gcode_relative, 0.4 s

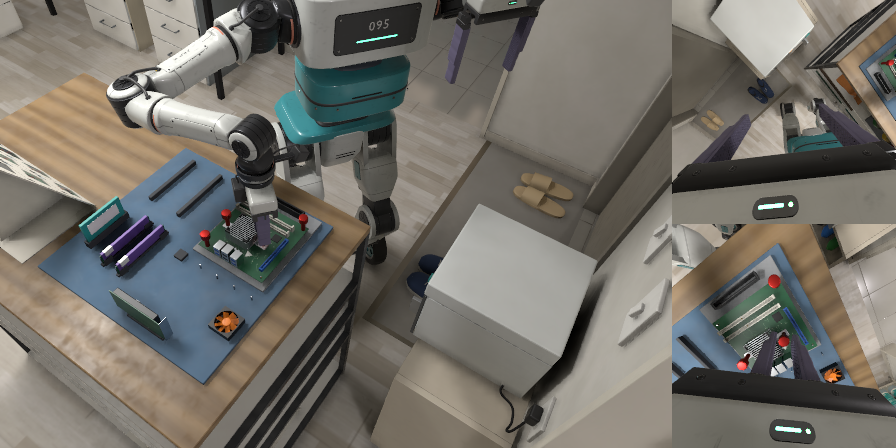R 415 -357 85, 0 0 -100, 100 -10 0, 27. L 347 136 327, 0 0 -100, 0 -100 0, 128. Base. Camera 1029 -497 903, -56 28 -78, 38 92 6

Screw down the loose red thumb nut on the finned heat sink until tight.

T1 G91 G1 X0.4 Y-0.2 Z-0.1 A-0.6 B-0.1 C50.6 S26.9
